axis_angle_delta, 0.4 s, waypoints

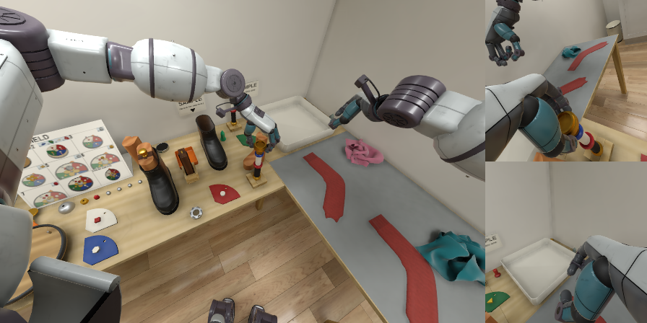R 701 -210 1119, 25 43 -87, 89 -45 4, 18, tips 24 31 133, 25 85 135, 9 55 93. L 618 39 1019, -2 -3 -100, 5 100 -3, 44, tips 21 -25 153, 34 -89 155, 9 -89 155. Base. Camera 147 15 1503, 61 12 -78, 20 -98 0

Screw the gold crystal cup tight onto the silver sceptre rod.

right position: 0.1 0.0 -0.1; rotation: 0.93 0.20 0.31 0.1; gripper: 1.9; thumb: 0.0 0.0 0.0; index: 0.0 0.0 0.0; middle: 0.0 0.0 -0.1
left position: -0.2 -0.1 -0.2; rotation: 0.01 0.00 -1.00 46.6; gripper: 2.9; thumb: 0.1 -1.8 -0.4; index: -0.1 0.9 -0.1; middle: 0.0 0.8 -0.2
base: 0.0 0.0 0.0
